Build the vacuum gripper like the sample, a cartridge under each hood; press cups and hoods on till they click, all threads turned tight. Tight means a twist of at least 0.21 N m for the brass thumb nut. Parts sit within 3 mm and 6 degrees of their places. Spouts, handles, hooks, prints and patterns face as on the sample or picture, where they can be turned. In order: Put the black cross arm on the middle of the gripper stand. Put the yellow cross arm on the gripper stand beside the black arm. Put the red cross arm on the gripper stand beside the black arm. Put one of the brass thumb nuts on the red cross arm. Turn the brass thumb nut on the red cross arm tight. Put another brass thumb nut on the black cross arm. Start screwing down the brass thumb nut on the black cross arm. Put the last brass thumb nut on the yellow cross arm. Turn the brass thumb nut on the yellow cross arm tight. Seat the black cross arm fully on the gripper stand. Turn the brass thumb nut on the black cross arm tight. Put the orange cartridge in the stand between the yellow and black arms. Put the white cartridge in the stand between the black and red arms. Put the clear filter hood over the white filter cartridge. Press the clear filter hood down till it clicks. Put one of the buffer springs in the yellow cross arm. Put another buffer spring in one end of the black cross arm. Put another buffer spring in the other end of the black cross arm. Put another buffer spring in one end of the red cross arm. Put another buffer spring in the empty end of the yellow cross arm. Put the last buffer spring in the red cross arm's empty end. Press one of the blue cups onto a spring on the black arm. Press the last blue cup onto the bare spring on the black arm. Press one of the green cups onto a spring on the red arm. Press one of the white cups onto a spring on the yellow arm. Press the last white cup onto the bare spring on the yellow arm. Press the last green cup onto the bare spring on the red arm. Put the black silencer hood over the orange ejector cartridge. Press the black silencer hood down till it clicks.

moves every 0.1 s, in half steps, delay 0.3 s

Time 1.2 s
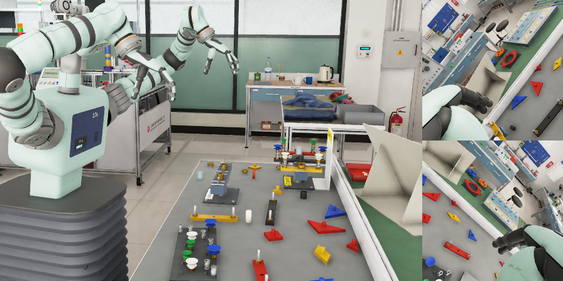C514 R469541522500600500597500474081t513490603i518589604m503590605e399522474 L511534627501600500403501526081t513510603i518411604m503410605e465526694

R502470500e500466502 L500470498e494460500
R500482500e502478500 L502482498e496472500
R500494500500500500500 L502494500500500500500
hold
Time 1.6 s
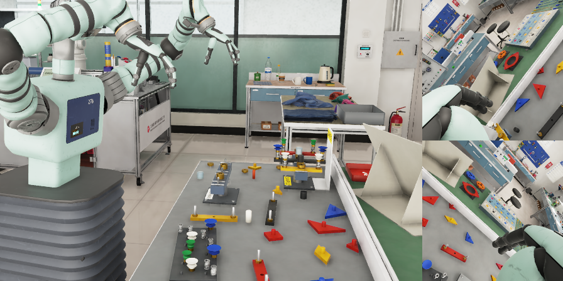C514 R469534522500600500597500474081t513490603i518589604m503590605e398513475 L511527626500600500403500526081t513510603i518411604m503410605e463517694

hold
R498494500
R496494500500500500500
hold
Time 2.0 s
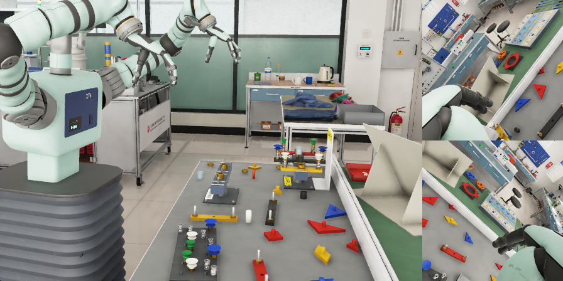C514 R470534522500600500596500474081t513490603i518589604m503590605e399512475 L512527626500600500403500526081t513510603i518411604m503410605e463515694

L496500500500502500500
L500510496500504502500
L502520494502508502500e514520498
L504530494502512502500e520532498
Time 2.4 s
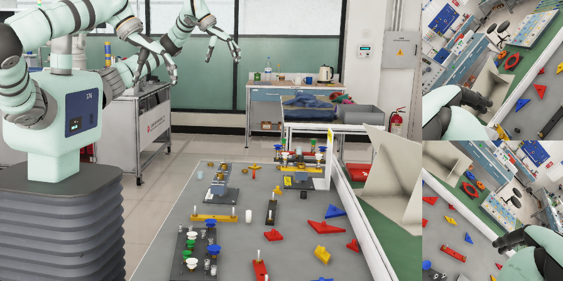C514 R469533522500600500596500474081t513490603i518589604m503590605e399512475 L512527626500600500404500527081t513510603i518411604m503410605e462516694

L504542492502514504500e522540500
L504550494502516504500e524552502
L504558496502518504500e524562504
L502564500500518504500e518570510
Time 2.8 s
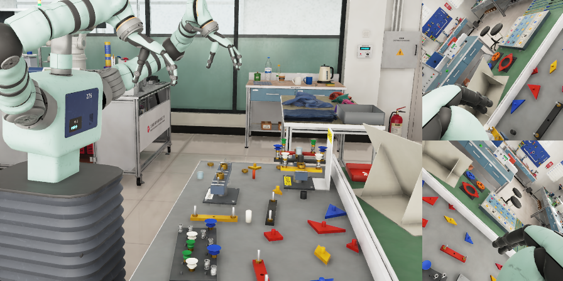C514 R470533522500600500596500474081t513490603i518589604m503590605e399512475 L513534625498600502406497534081t513510603i518411604m503410605e466522694

L502568506496518504500e514578514
L502574514496518504500e506586516
L500574522494516502500e498596520
L497574532494510502500e488598522
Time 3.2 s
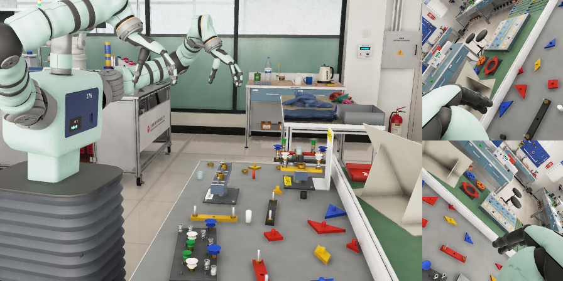C514 R470533522500600500597500474081t513490603i518589604m503590605e399512475 L514549624495600502412495547081t513510603i518411604m503410605e470537696

L495576544494506502500e475598529
L493572554494504500500e463592531
L491568562494500498500e453590531
L487564572496496498500e443578533
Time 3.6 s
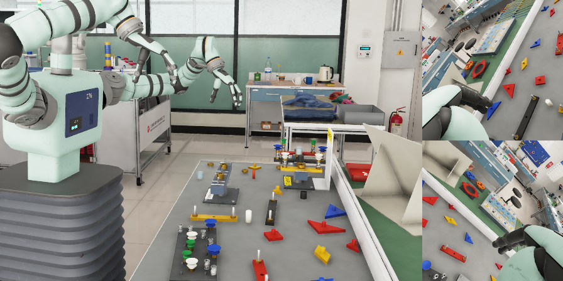C514 R470533522500600500597500474081t513490603i518589604m503590605e399512475 L514566631494600497417496555081t513510603i518411604m503410605e467558702

L484560578500492498500e437566533
L482554578502490498500e435556531
L480546578504490498500e433544529
L477538574506490498500e434534525
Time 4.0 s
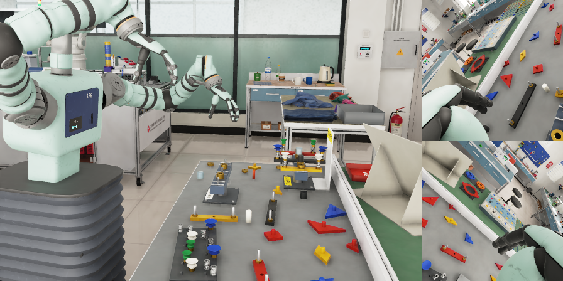C514 R470533522500600500597500474081t513490603i518589604m503590605e399512475 L512581647496600493415500553081t513510603i518411604m503410605e454576710

L475530569508490498500
L477524558508490498500
L481518544508492498500
L487510530506494500500
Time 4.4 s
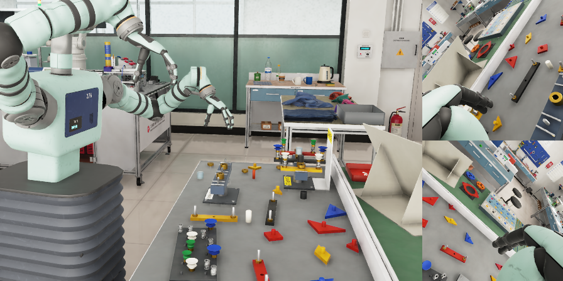C514 R470533522500600500597500474081t513490603i518589604m503590605e399512475 L508590664499600496411501546081t513510603i518411604m503410605e439584716

L492504518
hold
L496496500
hold
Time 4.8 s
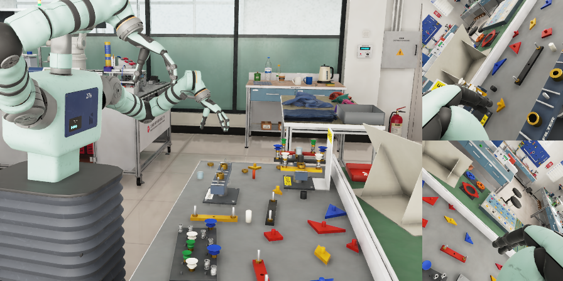C514 R470533522500600500597500474081t513490603i518589604m503590605e399512475 L505593671500600500409500542081t513510603i518411604m503410605e432586718

hold
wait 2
L498494498
L496494498
hold
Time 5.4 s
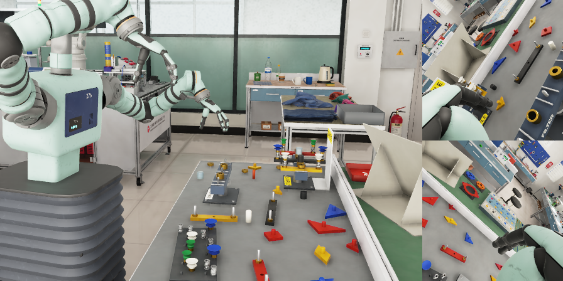C514 R470533522500600500597500474081t513490603i518589604m503590605e399512475 L505593672499600500409500542081t513510603i518411604m503410605e432586718

hold
hold
R498500502502500500500 L498496500
R504504506506502500500
R510508514514502500500
